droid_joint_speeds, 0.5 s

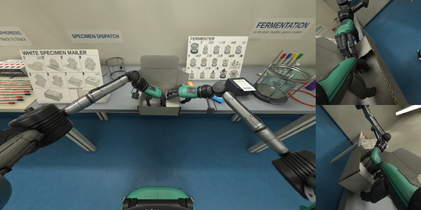R joints 39 38 -33 89 95 -54 -75, 566 -104 874, 37 35 -86, 9 91 40, 67, tips 15 13 125, 21 95 125, 4 96 126, -12 81 122, -28 87 109. L joints 70 24 -68 69 90 -62 -54, 568 13 837, 7 -1 -100, -7 100 -1, 57, tips 14 -12 124, 21 -85 125, 4 -83 126, -12 -85 122, -27 -84 111. Torso joints 245. Base. Head 0 40. Camera 135 0 1297, 68 0 -73, 0 -100 0

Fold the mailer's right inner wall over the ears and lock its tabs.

[0.04, 0.00, -0.08, 0.03, -0.20, 0.06, -0.08, 0.34, 0.000, 0.005, 0.000, 0.000, 0.000, 0.000, 0.000, 0.000, 0.000, -0.002, -0.001, 0.000, 0.000, -0.014, 0.000, 0.00, 0.00, 0.00, -0.01, 0.00, 0.00, 0.00, 0.39, 0.000, 0.000, 0.000, 0.000, 0.000, 0.000, 0.000, 0.000, 0.000, 0.000, 0.000, 0.000, 0.000, 0.000, 0.000, 0.000, 0.000, 0.000, 0.000, 0.00, 0.00]
